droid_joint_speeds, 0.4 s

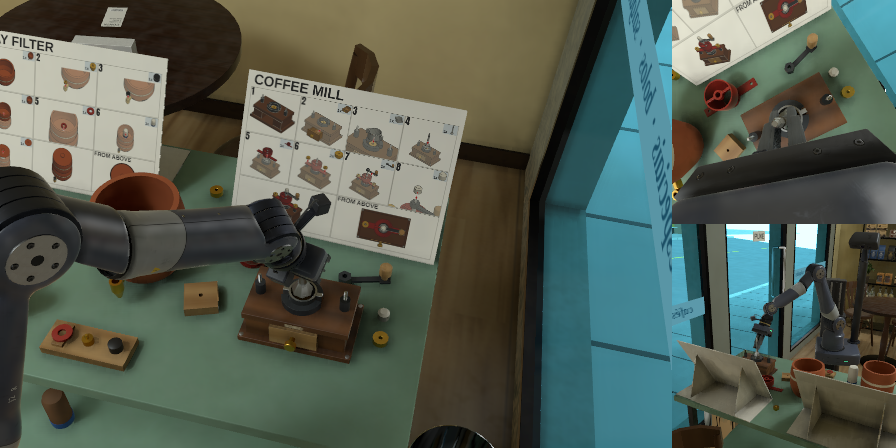R joints 55 33 85 21 37 142, 420 -430 147, 43 -25 -87, -51 -86 -1, 12. Torso joints 426. Base. Camera -310 -381 995, 70 -9 -71, -9 -100 4

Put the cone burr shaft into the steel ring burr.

[-0.02, 0.04, 0.01, -0.04, -0.05, 0.03, 1.00, 0.000, 0.000, 0.000, 0.000]
